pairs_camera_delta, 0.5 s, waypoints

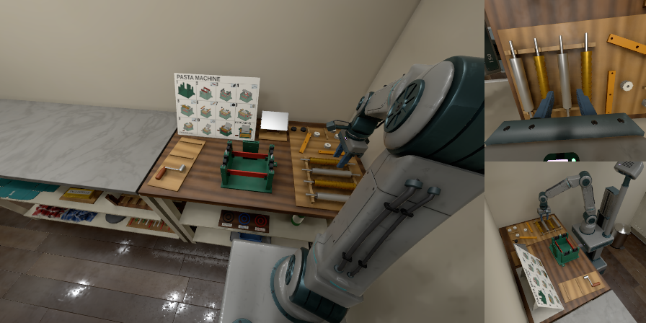R 373 -7 623, 0 66 75, 13 -75 65, 44. Base. Camera 576, 0 -66 -75

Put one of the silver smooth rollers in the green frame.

position x=+0 y=+26 z=+30 rotation rx=+0.0 ry=+0.0 rz=+0.0 | base forward=+0 left=+0 turn_left=+0.0
